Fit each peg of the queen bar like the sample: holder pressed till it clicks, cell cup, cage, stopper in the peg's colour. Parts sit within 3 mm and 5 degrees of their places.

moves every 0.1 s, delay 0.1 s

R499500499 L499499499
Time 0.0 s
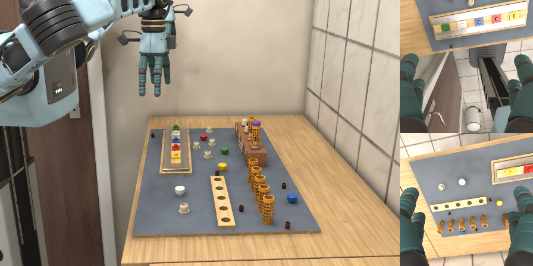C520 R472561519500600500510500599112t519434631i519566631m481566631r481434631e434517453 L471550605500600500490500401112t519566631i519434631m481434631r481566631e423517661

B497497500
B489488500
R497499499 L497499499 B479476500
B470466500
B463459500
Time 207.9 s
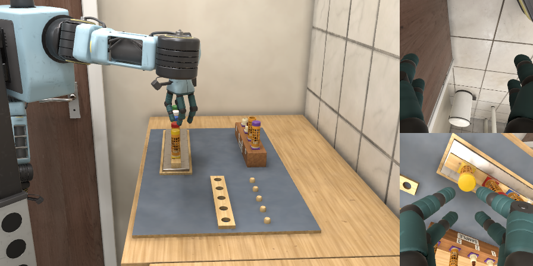C520 R485595561500600500444500583034t518474632i519524632m481524632r481476632e489537485 L321716612471595511509514401112t519566631i519434631m481434631r481566631e329592630

R499449500
R498455500
R498470499
R499484499
hold
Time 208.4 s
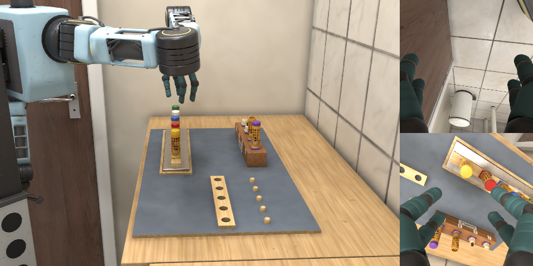C520 R485578561500600501444500583059t518463631i519537631m481538631r481462631e489534485 L321716612471595511509514401112t519566631i519434631m481434631r481566631e329592630

hold
hold
hold
hold
hold
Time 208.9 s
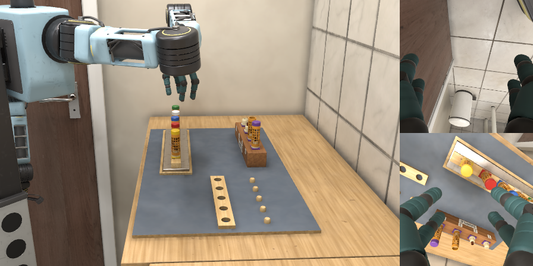C520 R485577561500600500444500583059t518463631i519538631m481538631r481462631e489534486 L321716612471595511509514401112t519566631i519434631m481434631r481566631e329592630

hold
hold
hold
hold
hold
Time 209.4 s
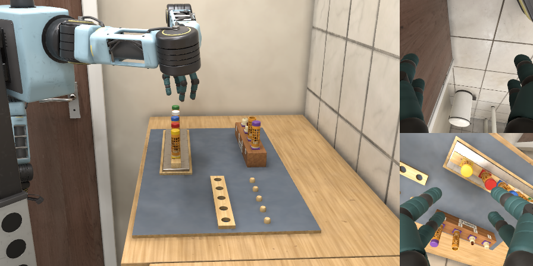C520 R485577561500600500444500583059t518463631i519538631m481538631r481462631e489534486 L321716612471595511509514401112t519566631i519434631m481434631r481566631e329592630

done
